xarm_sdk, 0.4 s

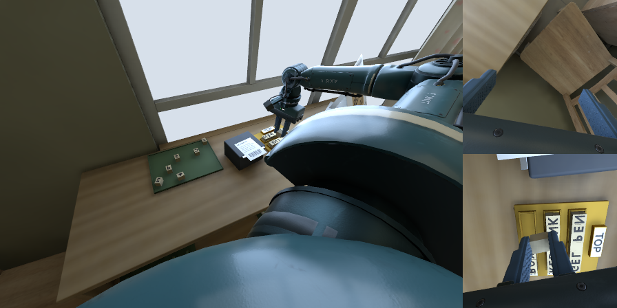R 281 -588 884, 1 1 -100, 99 -14 1, 23. L 549 172 1050, 0 0 -100, 0 100 0, 110. Base. Head -50 45. Camera 82 -62 1292, 46 -54 -71, -76 -65 0
right.set_servo_cartesian([281.2, -588.1, 884.1, 179.7, -0.6, 81.7])
right.set_gripper_position(177)
left.set_servo_cartesian([548.8, 171.8, 1049.9, -179.9, 0.0, -180.0])
left.set_gripper_position(850)
base.move(0.0, 0.0, 0.0)
head.move(-49.6, 45.0)

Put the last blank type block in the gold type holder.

right.set_servo_cartesian([247.4, -621.2, 845.0, 179.7, -0.4, 71.9])
right.set_gripper_position(0)
left.set_servo_cartesian([549.1, 171.8, 1049.7, -180.0, 0.0, -180.0])
base.move(-0.1, -0.1, 0.0)
